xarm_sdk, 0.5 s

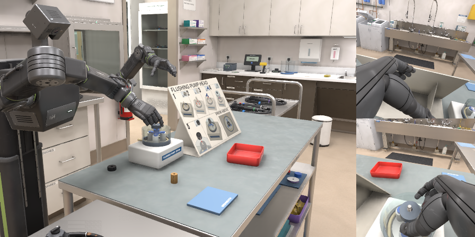R 520 -5 1048, 24 53 -82, 91 -41 0, 34, tips 12 7 104, 12 71 105, 5 37 61, -9 34 52, -18 33 48. L 456 302 1199, 26 -75 -61, -96 -23 -14, 81, tips 13 10 103, 18 -89 104, 3 -89 105, -11 -90 102, -24 -88 86. Base. Camera 898 -1101 1345, -25 94 -24, 97 26 1
right.set_servo_cartesian([520.4, -4.5, 1048.0, -179.8, -35.3, 65.6])
right.set_gripper_position(362)
right.move_thumb(12.3, 7.1, 104.1)
right.move_index(12.0, 71.1, 105.3)
right.move_middle(5.3, 36.8, 60.8)
right.move_ring(-8.6, 34.1, 52.0)
right.move_little(-18.1, 33.3, 47.7)
left.set_servo_cartesian([455.7, 301.7, 1199.3, -167.3, -51.4, -86.8])
left.set_gripper_position(850)
left.move_thumb(12.6, 10.3, 103.3)
left.move_index(17.8, -89.0, 104.3)
left.move_middle(3.3, -89.5, 105.3)
left.move_ring(-10.6, -90.1, 102.1)
left.move_little(-23.7, -87.9, 85.8)
base.move(0.0, 0.0, 0.0)

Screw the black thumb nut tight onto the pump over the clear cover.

right.set_servo_cartesian([514.3, -17.7, 1088.6, -179.8, -35.4, 65.7])
right.set_gripper_position(364)
right.move_thumb(12.4, 6.9, 104.1)
right.move_index(12.1, 71.3, 105.3)
right.move_middle(5.3, 36.8, 62.4)
right.move_ring(-8.6, 34.7, 55.1)
right.move_little(-18.3, 33.4, 49.2)
left.set_servo_cartesian([455.4, 301.4, 1199.5, -167.3, -51.3, -86.8])
base.move(0.1, 0.0, 0.0)
